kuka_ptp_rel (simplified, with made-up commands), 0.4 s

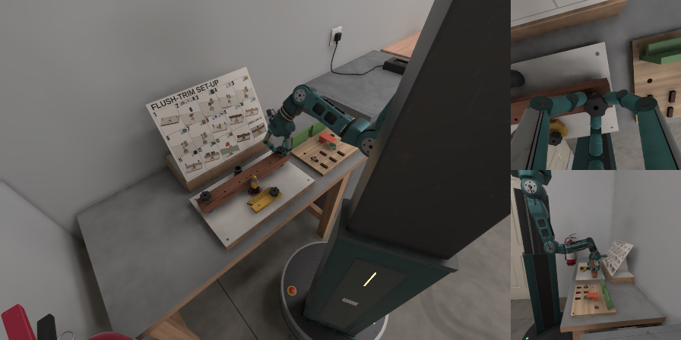R joints -64 5 100 27 -75 136, 202 361 90, 0 0 -100, 31 -95 1, 32, tips 0 -25 150, 21 12 150, -21 12 152. Torso joints 828. Base. Camera -475 179 709, 63 28 -72, 36 -93 -5

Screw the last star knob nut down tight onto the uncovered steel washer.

PTP_REL {A1 2.42, A2 8.95, A3 -12.32, A4 10.81, A5 -25.54, A6 -39.39}
GRIP(41.9)
SET_thumb({thumb_x 0.0, thumb_y -0.5, thumb_z 2.0})
SET_index({index_x 5.5, index_y 3.6, index_z 3.0})
SET_middle({middle_x -3.8, middle_y 2.8, middle_z 1.2})
